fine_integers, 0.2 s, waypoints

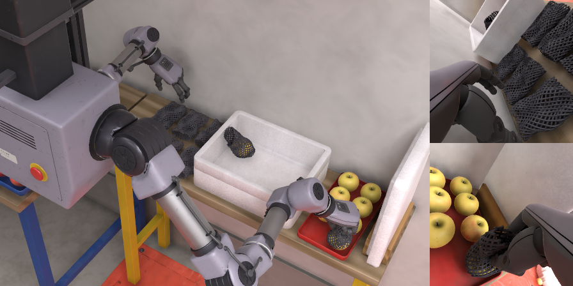R 434 -580 87, 8 -9 -99, 67 -73 12, 2, tips 15 33 125, 21 51 126, 5 50 125, -11 40 64, -27 38 58. L 650 130 102, 26 0 -97, 0 100 0, 81, tips 15 1 125, 25 -95 125, 5 -95 126, -11 -40 65, -27 -37 59. Base. Camera -650 -794 1376, 63 36 -69, 53 -85 3
43419,-57982,8736,28252,10922,713,248,1457,3298,12511,2071,5071,12564,500,5021,12534,-1136,4031,6439,-2717,3812,5828,64995,12962,10160,-26,28801,41,8128,1522,113,12463,2493,-9525,12549,500,-9506,12567,-1135,-4046,6547,-2697,-3725,5915,0,0,0

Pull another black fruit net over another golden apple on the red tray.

43761,-57750,7836,28247,10909,727,0,1482,3606,12393,2082,4893,12450,500,4853,12434,-1138,4030,6450,-2720,3810,5795,65030,12952,10170,-25,28801,40,8152,1540,75,12480,2537,-9539,12548,500,-9511,12563,-1138,-4046,6490,-2718,-3716,5919,0,0,0
